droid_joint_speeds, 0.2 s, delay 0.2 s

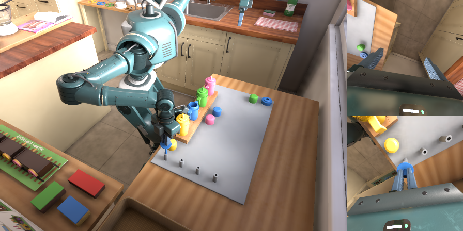R joints 77 109 -86 130 -92 82 -42, 254 -442 127, 0 0 -100, 89 -46 0, 11. L joints -22 126 27 89 123 -91 15, 430 416 341, 0 0 -100, 0 100 0, 110. Torso joints 365. Base. Camera 454 -975 791, -22 70 -68, 95 31 0

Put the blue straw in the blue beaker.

[0.18, -0.72, 0.40, -0.04, 0.27, 0.50, 1.28, 0.93, 0.01, -0.01, 0.00, 0.00, 0.00, -0.01, 0.00, 0.00, -0.002, 0.000, 0.000, 0.00]
